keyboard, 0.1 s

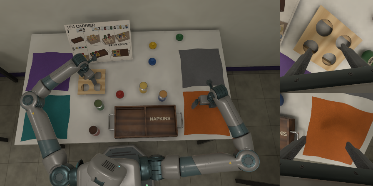R 397 1274 342, 0 100 0, 100 0 8, 128. L -340 1343 554, 0 100 0, 73 0 -68, 93. Base. Camera 1417, 0 95 32, 100 0 0

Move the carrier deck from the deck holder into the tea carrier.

L> d1 f1 x3
